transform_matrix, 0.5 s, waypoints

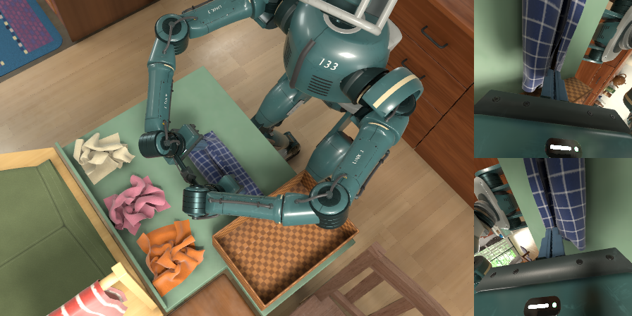R 426 -52 49, -65 0 -76, 76 -1 -65, 1. L 426 124 48, -65 0 -76, -76 -1 65, 2. Base. Camera 734 437 1212, -28 -31 -91, -79 61 4
right matrix: 0.005 0.764 -0.645 0.426 1.000 -0.006 0.002 -0.052 -0.002 -0.645 -0.764 0.049; gripper: 0.001
left matrix: 0.006 -0.760 -0.650 0.426 -1.000 -0.008 0.001 0.124 -0.006 0.650 -0.760 0.048; gripper: 0.002
base: 0.000 0.000 0.000

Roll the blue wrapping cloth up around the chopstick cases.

right matrix: 0.005 0.764 -0.646 0.426 1.000 -0.006 0.002 -0.052 -0.002 -0.646 -0.764 0.047; gripper: 0.000
left matrix: 0.006 -0.758 -0.653 0.426 -1.000 -0.008 0.000 0.124 -0.005 0.653 -0.758 0.046; gripper: 0.000
